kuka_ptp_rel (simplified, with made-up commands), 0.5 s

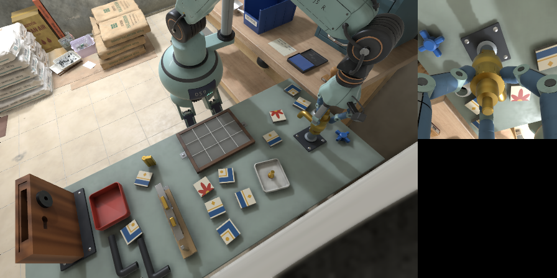R joints -22 33 71 -4 68 161, 538 215 126, -1 -1 -100, -75 -67 1, 31, tips 0 -23 146, 20 13 146, -22 11 146. Torso joints 256. Base. Camera 757 -217 642, -51 15 -85, 41 91 -9

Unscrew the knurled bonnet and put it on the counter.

PTP_REL {A1 0.06, A2 -0.10, A3 0.18, A4 0.10, A5 -0.22, A6 -29.82}
GRIP(16.4)
SET_index({index_x 3.2, index_y -3.7, index_z 0.4})
SET_middle({middle_x 2.3, middle_y 4.4, middle_z -0.5})
